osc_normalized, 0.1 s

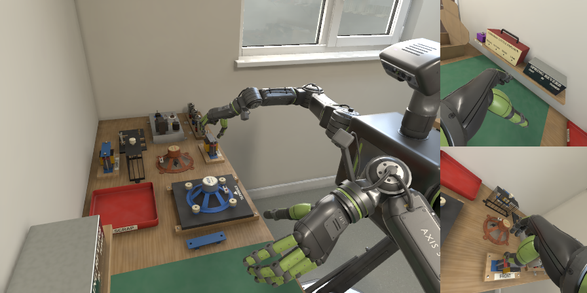R 402 -538 161, 21 -21 -95, 91 -30 27, 48, tips 15 16 124, 24 78 125, 6 78 125, -10 41 66, -21 39 59. L 498 171 323, 66 -51 -56, -61 -80 1, 96, tips 15 12 123, 21 -106 124, 4 -106 125, -13 -107 122, -28 -104 102. Base. Camera 671 494 698, -25 -84 -49, -96 28 2

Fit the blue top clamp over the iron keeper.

[0.038, 0.160, 0.003, 0.051, -0.018, -0.095, 0.01, 0.000, 0.000, 0.000, 0.000, 0.000, 0.000, 0.000, 0.000, 0.000, 0.000, 0.000, 0.000, 0.000, 0.000, 0.000, 0.002, -0.002, -0.001, 0.000, 0.000, 0.000, -1.00, 0.000, 0.000, 0.000, 0.000, 0.000, 0.000, 0.000, 0.000, 0.000, 0.000, 0.000, 0.000, 0.000, 0.000, 0.000, 0.000, 0.000, 0.000]
